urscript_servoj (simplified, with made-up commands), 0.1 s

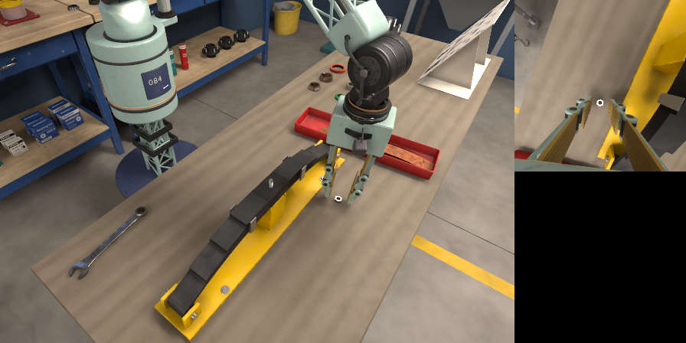R joints 6 59 68 0 53 -113, 1006 -111 40, 0 0 -100, -96 -28 0, 43. Torso joints 147. Camera 1173 -673 645, -43 56 -71, 78 62 2
servoj([0.1119, 1.0253, 1.1872, -0.0064, 0.9304, -1.9667])
rq_move(193)
set_torso([0.147])

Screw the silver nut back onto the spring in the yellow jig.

servoj([0.1119, 1.0366, 1.1915, -0.0065, 0.9132, -1.9753])
